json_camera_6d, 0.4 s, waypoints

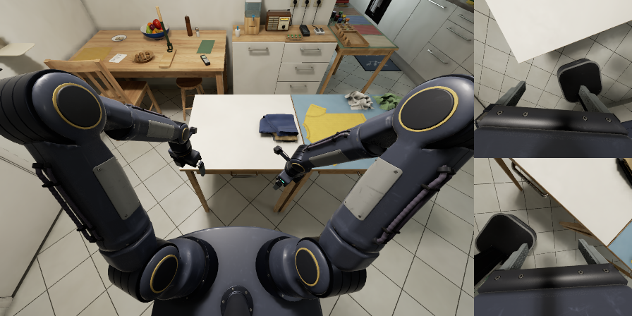R 201 87 739, -3 38 93, 71 -65 28, 102. L -195 42 729, 0 56 83, 91 35 -23, 110. Base. Head 0 56. Camera 1571, 0 -56 -83
{"right": {"position": [0.201, 0.087, 0.739], "rotation": [-0.707, -0.662, 0.251, 0.707, -0.647, 0.284], "gripper": 0.102}, "left": {"position": [-0.195, 0.042, 0.729], "rotation": [0.420, -0.753, 0.506, 0.907, 0.349, -0.235], "gripper": 0.110}, "base": [0.000, 0.000, 0.000], "head": [-0.001, 0.979]}

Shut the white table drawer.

{"right": {"position": [0.213, 0.074, 0.726], "rotation": [-0.506, -0.740, 0.444, 0.863, -0.436, 0.257], "gripper": 0.110}, "left": {"position": [-0.196, 0.042, 0.729], "rotation": [0.420, -0.753, 0.506, 0.908, 0.348, -0.235], "gripper": 0.110}, "base": [0.000, 0.000, 0.000], "head": [-0.002, 0.979]}
